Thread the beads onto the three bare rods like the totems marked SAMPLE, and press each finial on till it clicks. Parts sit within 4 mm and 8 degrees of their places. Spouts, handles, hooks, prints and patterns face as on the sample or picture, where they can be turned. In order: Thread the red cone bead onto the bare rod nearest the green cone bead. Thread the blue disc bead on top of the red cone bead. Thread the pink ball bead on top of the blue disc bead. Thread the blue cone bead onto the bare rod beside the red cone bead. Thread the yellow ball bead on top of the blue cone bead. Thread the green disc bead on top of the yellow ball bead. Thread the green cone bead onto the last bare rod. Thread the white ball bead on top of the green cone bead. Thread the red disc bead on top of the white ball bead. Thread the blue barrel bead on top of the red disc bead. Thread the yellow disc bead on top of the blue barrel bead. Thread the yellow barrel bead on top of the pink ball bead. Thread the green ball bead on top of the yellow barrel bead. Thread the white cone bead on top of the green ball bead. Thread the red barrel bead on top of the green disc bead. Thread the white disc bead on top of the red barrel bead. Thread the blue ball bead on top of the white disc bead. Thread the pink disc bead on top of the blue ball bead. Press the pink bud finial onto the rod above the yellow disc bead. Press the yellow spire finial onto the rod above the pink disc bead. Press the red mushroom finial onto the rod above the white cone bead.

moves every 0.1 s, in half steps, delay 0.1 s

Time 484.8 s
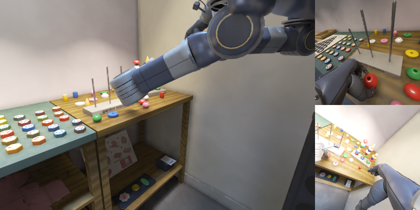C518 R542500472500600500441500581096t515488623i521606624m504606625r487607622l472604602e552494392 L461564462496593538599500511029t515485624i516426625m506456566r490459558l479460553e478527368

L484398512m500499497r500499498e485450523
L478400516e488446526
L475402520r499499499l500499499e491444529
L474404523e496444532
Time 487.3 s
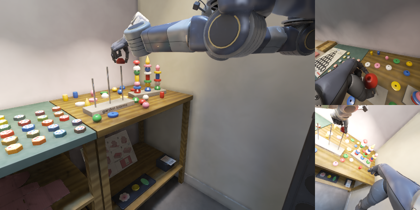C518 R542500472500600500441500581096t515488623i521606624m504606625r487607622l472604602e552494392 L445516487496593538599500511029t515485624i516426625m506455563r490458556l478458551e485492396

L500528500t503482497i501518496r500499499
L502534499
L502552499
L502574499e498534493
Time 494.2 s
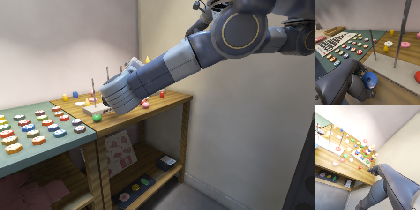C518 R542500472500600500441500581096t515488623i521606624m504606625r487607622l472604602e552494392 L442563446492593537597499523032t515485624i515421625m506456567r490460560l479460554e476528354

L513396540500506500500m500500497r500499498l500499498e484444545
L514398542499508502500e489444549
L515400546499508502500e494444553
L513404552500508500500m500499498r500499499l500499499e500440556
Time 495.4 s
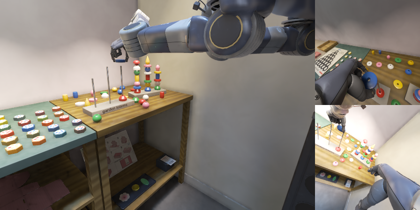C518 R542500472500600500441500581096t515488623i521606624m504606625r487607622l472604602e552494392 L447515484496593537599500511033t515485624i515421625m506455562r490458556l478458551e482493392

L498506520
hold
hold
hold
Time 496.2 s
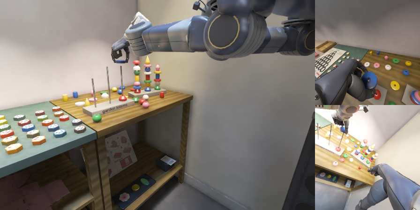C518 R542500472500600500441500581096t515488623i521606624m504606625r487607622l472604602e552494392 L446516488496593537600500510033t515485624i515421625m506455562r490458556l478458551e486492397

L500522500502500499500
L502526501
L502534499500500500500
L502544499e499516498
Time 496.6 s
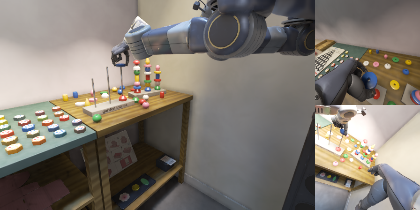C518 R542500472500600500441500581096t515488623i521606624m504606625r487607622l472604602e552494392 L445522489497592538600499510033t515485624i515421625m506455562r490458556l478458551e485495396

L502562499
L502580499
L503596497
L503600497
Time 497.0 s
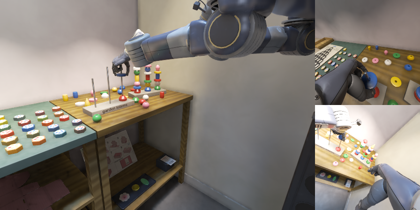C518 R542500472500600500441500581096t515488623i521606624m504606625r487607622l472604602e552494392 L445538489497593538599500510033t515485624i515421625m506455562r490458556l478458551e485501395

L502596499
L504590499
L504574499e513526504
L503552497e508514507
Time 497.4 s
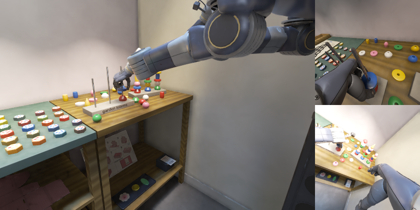C518 R542500472500600500441500581096t515488623i521606624m504606625r487607622l472604602e552494392 L445559489497593538599499510033t515485624i515421625m506455562r490458556l478458551e487512394

L502528499
hold
hold
hold
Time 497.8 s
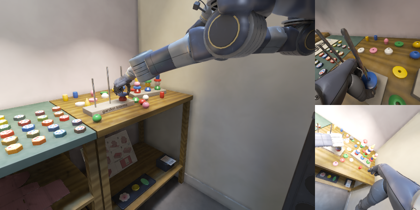C518 R542500472500600500441500581096t515488623i521606624m504606625r487607622l472604602e552494392 L445564489497592538599500510033t515485624i515421625m506455562r490458556l478458551e488514394

hold
R508506509 L502500499t501491499i501509499
R514516517 L502502499t500499500i500501500
R525538527 Lt500501500i500498500
R536556532 L503498497t500503500i500497500
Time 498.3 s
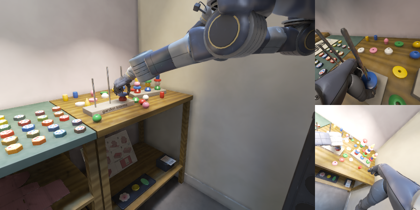C518 R543501473500600500441500581096t515488623i521606624m504606625r487607622l472604602e552495393 L445564489497592538599500510034t515486624i515420625m506455562r490458556l478458551e488514394

R541564531 L505484489t500504500i500497500
R542564525e501530517 L508468481t500508500i500493500m500501503r500501502l500501501
R546562514e502528507 L513450472t500510500i500491500m500501506r501503503l500500503
R547560504 L517442465t500507500i501493500r500501506l500501503
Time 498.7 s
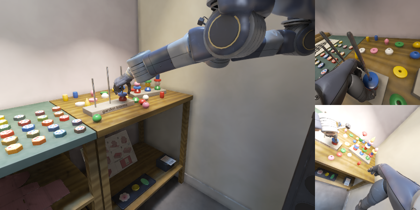C518 R551515480500600500441500581096t515488623i521606624m504606625r487607622l472604602e552501397 L446562487497593538599500510040t515490624i514416625m506455563r490458557l478458551e486514392

R549560496 L523452465500498500500m500500506r500501504l501502506
R550556488 L532470472500494500500m500500506r500500503
R541540483 L546490480498488499500m500500505r500500502l500500503
R530524484 L559504485498484499500m500500503r500500502l500500502e511506512
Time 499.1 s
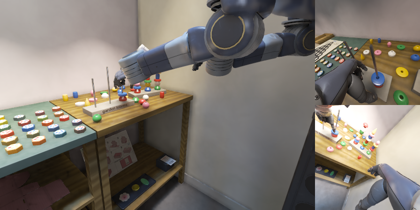C518 R561528479500600500441500581096t515488623i521606624m504606625r487607622l472604602e553509397 L451552480496592538599500512050t515497624i515409625m506456571r490460562l478461557e481514385

R518510489 L575518487499486502500r500500502e515512513
L586530486499488502500m500500501r500500502e519520514
L592536486r500500502l501500501
L587536489
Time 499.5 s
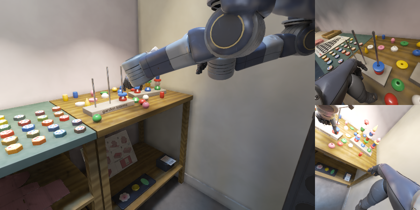C518 R565531477500600500441500581096t515488623i521606624m504606625r487607622l472604602e554511395 L466556477491593537597500523050t515497624i515409625m506456574r490460564l478461559e484517387

L574538491
L552538493
L528536496
L511532497
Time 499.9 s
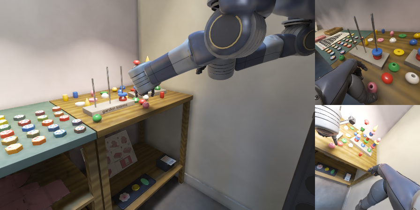C518 R565531477500600500441500581096t515488623i521606624m504606625r487607622l472604602e554511395 L481564475491593537597500523050t515497624i515409625m506456574r490460566l479461560e488524389

L505520497
L502506499
hold
hold
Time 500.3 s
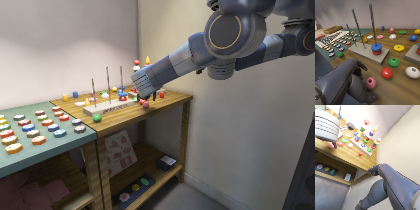C518 R565531477500600500441500581096t515488623i521606624m504606625r487607622l472604602e554511395 L482569475491593536597500523050t515497624i515409625m506456574r490460566l479461560e490526388

hold
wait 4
L500518500t500491500i500508500e502500501
L500536500t500488500i500512500
L501536498t500488500i500512500
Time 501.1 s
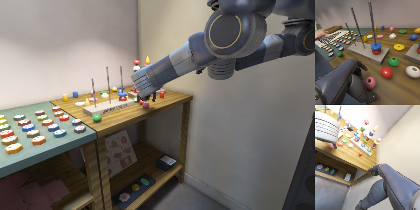C518 R565531477500600500441500581096t515488623i521606624m504606625r487607622l472604602e554511395 L482572475491593536597500523044t515493624i515413626m506456574r490460566l479461560e490526388

R503500497 L502526499t500489500i500512500
L502514499t500490500i500512500
R502498499 L502506499t500491500i500511500
Lt500499500i500501500
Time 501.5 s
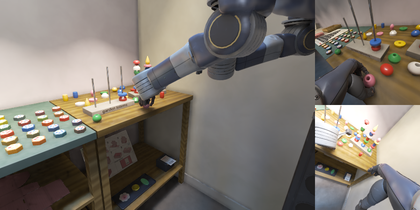C518 R565531477500600500441500581096t515488623i521606624m504606625r487607622l472604602e554511395 L482577475491593537597500523024t515481625i515427626m506456574r490460566l479461560e491528388

Lt500496499i500506498m500500499r500500499l500500499
Lt500490498i501512497m500500497r500500497l500500497
Lt501485497i502517496
Lt501485497i502515497m500500497r500500497
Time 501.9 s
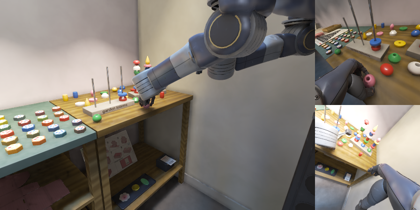C518 R565531477500600500441500581096t515488623i521606624m504606625r487607622l472604602e554511395 L482577475491593537597500523023t515481624i515429625m506456572r490460564l479461558e491528388

Lt501482496i502517496m500500497r500500497l501499498
Lm500500497l501499498
L502500499m500500497r500500497l501499498
Lm500500497r500499497l500500498
L501500498
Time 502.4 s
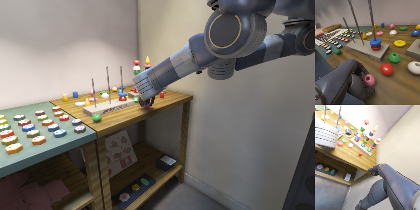C518 R565531477500600500441500581096t515488623i521606624m504606625r487607622l472604602e554511395 L482577475491593537597500523022t515480624i515429625m506456568r490460560l479460555e491529388

Lm500500497r500499497l500500498
hold
L502490499
L502474499m500499498r499499499l500499499
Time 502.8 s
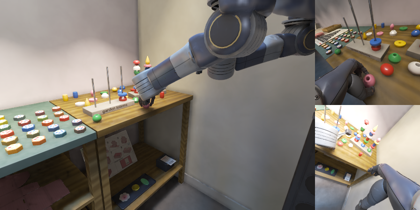C518 R565531477500600500441500581096t515488623i521606624m504606625r487607622l472604602e554511395 L482577475491593536597500523022t515480624i515429625m506456565r490459557l479460552e491529388

L502450499
L501424496500502500500e482468505
L497406495500504500500r500498499l500499499e476460503
L490400493500506500500e475456501
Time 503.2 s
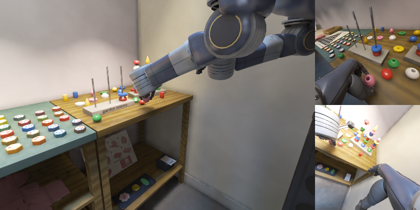C518 R565531477500600500441500581096t515488623i521606624m504606625r487607622l472604602e554511395 L482564474491593537598500522023t515480624i515429625m506455563r490458556l478459552e489525388

L481400494500506500500e476456497
L468400494500506500500e476456495
R502500499 L459406496500508500500e477456493
L450410499500508500500e477450493
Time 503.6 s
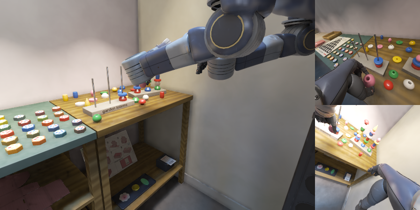C518 R565531477500600500441500581096t515488623i521606624m504606625r487607622l472604602e554511395 L476543473493593537598500517023t515480624i515429625m506455563r490457556l478458551e483515387

L446418505500506500500e482450497
L444426512500504500500
L442434524500504500500
L441440534499506502500
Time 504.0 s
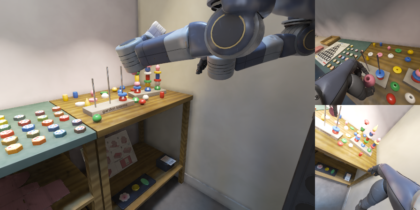C518 R565531477500600500441500581096t515488623i521606624m504606625r487607622l472604602e554511395 L464526476495593537599500513023t515480624i515429625m506455563r490457556l478458551e479505387

L439448542
L437456548502502501500
L445466542
L460482529
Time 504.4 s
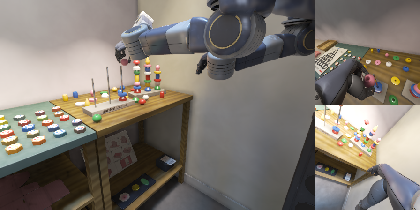C518 R565531477500600500441500581096t515488623i521606624m504606625r487607622l472604602e554511395 L450516485497593537599499510023t515480624i515429625m506455563r490457556l478458551e483495393

L476492518
hold
hold
hold
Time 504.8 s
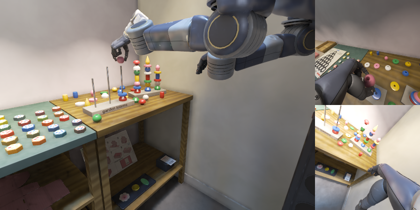C518 R565531477500600500441500581096t515488623i521606624m504606625r487607622l472604602e554511395 L445514489497593537599500510023t515480624i515429625m506455563r490457556l478458551e487491398

L501506498501500504500
L500512500500500506500
L501518498e497504497
L502522499501500502500
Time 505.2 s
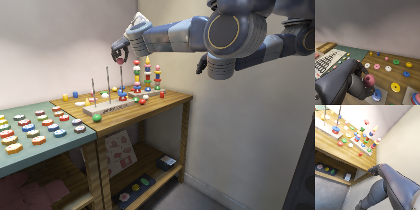C518 R565531477500600500441500581096t515488623i521606624m504606625r487607622l472604602e554511395 L445516489494593537599502510023t515480624i515429625m506455563r490457556l478458551e486492397

L502528499
L504538499
L501558498
L501580498t500483497
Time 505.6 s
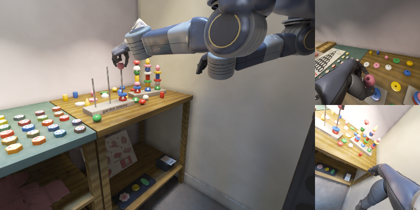C518 R565531477500600500441500581096t515488623i521606624m504606625r487607622l472604602e554511395 L445524489493592538599503510023t515480624i515429625m506455563r490457556l478458551e485495396

L501594498
L501600496
L503596497e506540500
L503586497
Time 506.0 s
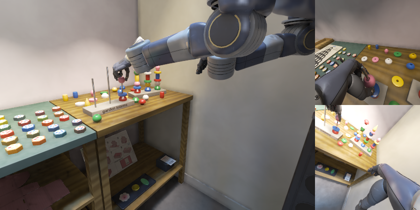C518 R565531477500600500441500581096t515488623i521606624m504606625r487607622l472604602e554511395 L445545489494592538599503510023t514480624i515430625m506455563r490457556l478458551e486506394

L502564499
L502542499
L503518497
hold
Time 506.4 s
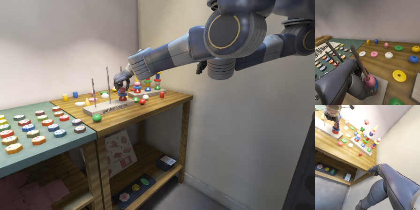C518 R565531477500600500441500581096t515488623i521606624m504606625r487607622l472604602e554511395 L445558489493592538599503510023t514480624i515429625m506455563r490457556l478458551e487512394

hold
L501500498
R504500499 Lt501486497i502512497
R516498496500498500500 Lt500495499i500504499
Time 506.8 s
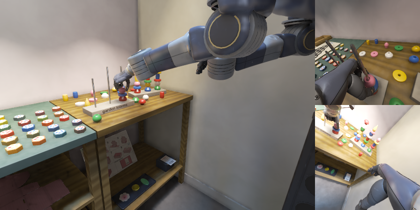C518 R565531477500600500441500581096t515488623i521606624m504606625r487607622l472604602e554511395 L445558489493592538599503510023t515480624i515430625m506455563r490457556l478458551e487513394

R531498495500496500500 L502502499t500501500i500499500
R549514492500492500500e495496524 Lt500502500i500498500
R564536488500490500500 L502498499t500503500i500497500
R576552485500486500500 L506480495t500504500i500496500
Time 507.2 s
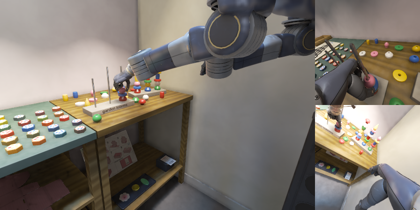C518 R573533476500600500438500578096t515488623i521606624m504606625r487607622l472604602e553511398 L445558489493592538599503510027t515483624i515427625m506455563r490457556l478458551e487513394

R582562483500484500500e504522556 L509460490t500511500i500488500m500501505r500502504l501502503
R581566481500482500500e498496562 L515434486t500517500i500481500m500500506l501503504
R579570480500482500500e496472576 L518416481t500516500i500481500m500500506r500502507l500501504
R575572479500480500500e502466595 L518404474500498500500m500500506r500500504l501502503
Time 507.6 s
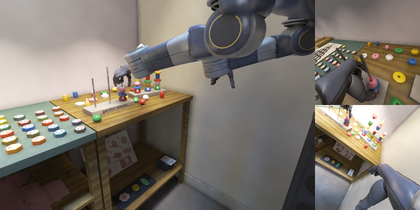C518 R590547472500600500429500570096t515488623i521606624m504606625r487607622l472604602e554513410 L447548487493592538599503510047t515496625i515412626m506456568r490459559l478460554e485511392

R574572477500478500500e513476608 L518400470502496499500m500501505r500500502l501502503
R571574474500478500500e528488613 L516404463502496499500m500501504r500500502l501501503
R567576472500478500500e541500611 L513412456502496501500r500500502
R566578470501476498500e553516602 L507424444502494501500r500500502
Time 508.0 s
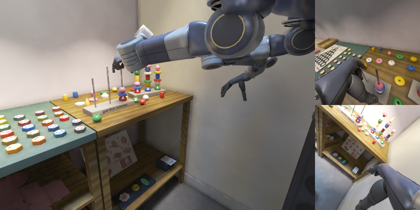C518 R605564467499600500419499558096t515488623i521606624m504606625r487607622l472604602e557508433 L450527480492592539599503513058t515503624i515404625m506457574r490459563l479462558e480504388

R563578465501476498500e558546576 L499436429502494499500r500500502l500500501
R558578461500476500500e557574545 L491450414504494499500l500500501
R555580458500476500500e555586519 L486462404504494499500r500501501
R549580454500478500500e551582503 L483476399502492499500r500501501
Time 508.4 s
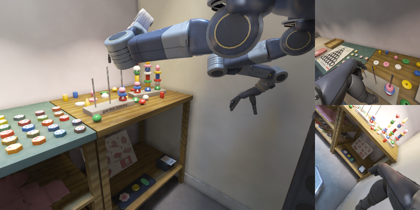C518 R618581459499600500410499543096t515488623i521606624m504606625r487607622l472604602e570518450 L449514464490590541598503518058t515503624i515404625m506457574r490459565l479461559e473501378

R546580453501478498500e546580485 L483480397502492499500
R544582453501480498500e542576473 L484482395504492499500
R540584450500480500500e540568471 L486482395504494499500
R537584448500480500500e538556472 L488480396504494501500
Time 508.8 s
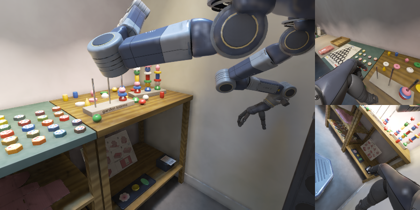C518 R628600449500600500404500528096t515488623i521606624m504606625r487607622l472604602e581536448 L445510441488589544597502523058t515503624i515404625m506457574r490460566l479461559e468504360

R532584449500482500500e534550471 L490478397502492501500
R530586451500484500500e533546466 L492476397502494499500e498492416
R527588452501484498500e530546455 L493474400502494499500e502466398
R523590453501486498500e528546442 L496474403502494501500e509450388
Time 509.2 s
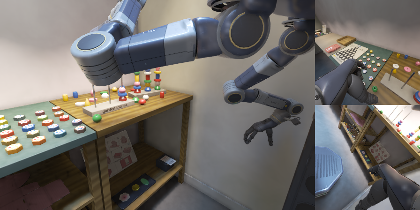C518 R634619438499600500401499515096t515488623i521606624m504606625r487607622l472604602e590548441 L442505419486588546596501528058t515503624i515404625m506457574r490460566l479461559e467506342

R520592456500490500500e529542438 L500478410e518446393
R516594463e533536447 L502484432e522458415
R512596468500498500500e536528459 L503490455e518480449
R506600475e540524466 L504496480500500500500e508496480
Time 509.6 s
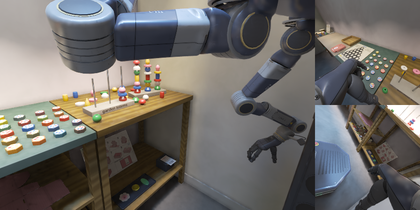C518 R638640429500600500400500509096t515488623i521606624m504606625r487607622l472604602e597558428 L441501401484587546595501530058t515503624i515404625m506457574r490460566l479461559e470495319

R505600478 L504498495
R503596484
R500588487
R499568489
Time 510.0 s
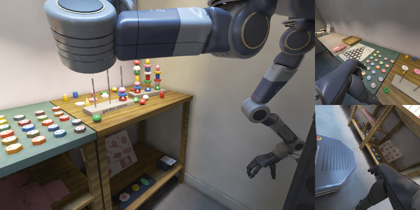C518 R639661425500600500400500508096t515488623i521606624m504606625r487607622l472604602e607563420 L441501400484587546595501530058t515503624i515404625m506457574r490460566l479461559e471495316

R499544491
R499522498
hold
R500500500
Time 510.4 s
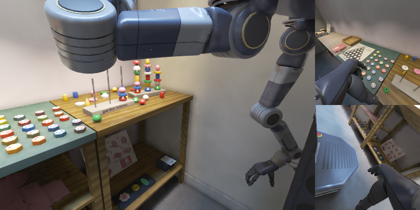C518 R638670423500600500400500508096t515488623i521606624m504606625r487607622l472604602e615565413 L442501400484587546595501530058t515503624i515404625m506457574r490460566l479461559e471495316

hold
hold
R502498501 L502496499
R502490501e500490500 L502488499e499490502
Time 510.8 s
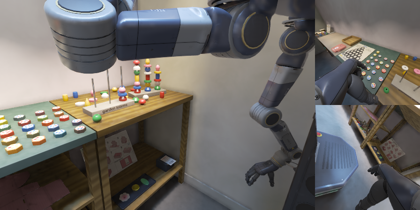C518 R638670423500600500400500508096t515488623i521606624m504606625r487607622l472604602e615565413 L441501400484587546595501530058t515503624i515404625m506457574r490460566l479461559e471495316

R502474499e500474500 L502472499e499474502
R501460498e497460503 L502458499e499460502
R500452500e494456506 L502452499e499454502
R500454500e494456505 L504454499e499456502
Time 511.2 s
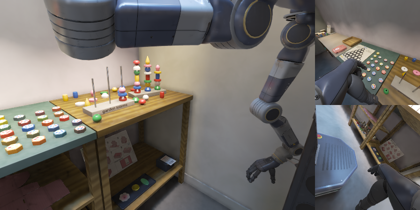C518 R638663423500600500400500508096t515488623i521606624m504606625r487607622l472604602e614560413 L441494400484587546595501530058t515503624i515404625m506457574r490460566l479461559e471490317

R501464498e504460495 L502462501e500462500
R500480500e507474490 L502478501e500476500
hold
R502500499
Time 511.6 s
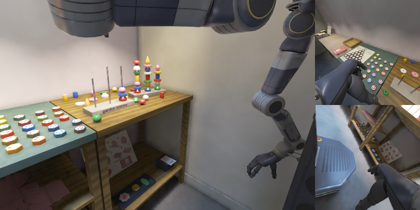C518 R638656423500600500400500508096t515488623i521606624m504606625r487607622l472604602e615552413 L441488400484588546595501530058t515503624i515404625m506457574r490460566l479461559e471482317

hold
hold
hold
B502500497
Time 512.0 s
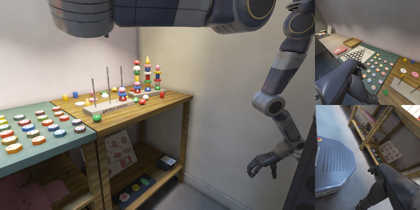C518 R638657423500600500400500508096t515488623i521606624m504606625r487607622l472604602e615552413 L441488400484587546595501530058t515503624i515404625m506457574r490460566l479461559e471482317

B508501489
B516502478
B524503466
B532503456
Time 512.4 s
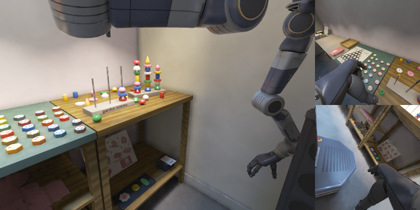C518 R638656424500600500401500513096t515488623i521606624m504606625r487607622l472604602e614552414 L441487409486587547597501526058t515503624i515404625m506457574r490460566l479461559e468482323

B539503448
B544503440
B548503433
B551503428
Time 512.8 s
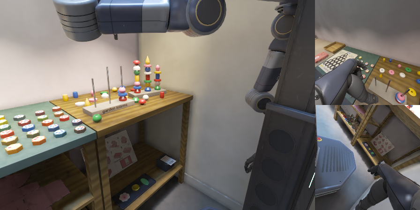C518 R637656430500600500404500529096t515488623i521606624m504606625r487607622l472604602e612552424 L440488449495587548600501509058t515503624i515404625m506457574r490460566l479461559e453482356

B554503425
B556503423
B556503422
B554503423
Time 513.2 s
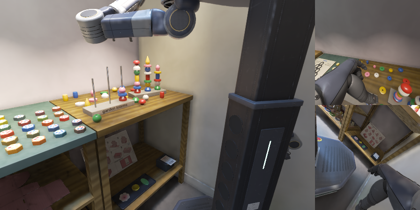C518 R638656438500600500414500551096t515488623i521606624m504606625r487607622l472604602e612552437 L450488502506587548599501486058t515503624i515404625m506457574r490460566l479461559e442482407

B552503427
B549504432
B545504438
B539503445
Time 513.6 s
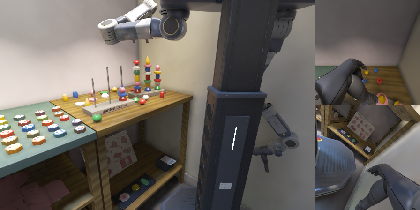C518 R640657445500600500427500568096t515488623i521606624m504606625r487607622l472604602e615552449 L471488548516588546594501465058t515503624i515404625m506457574r490460566l479461559e442482459

B533502454
B526502464
B518502475
B510501485
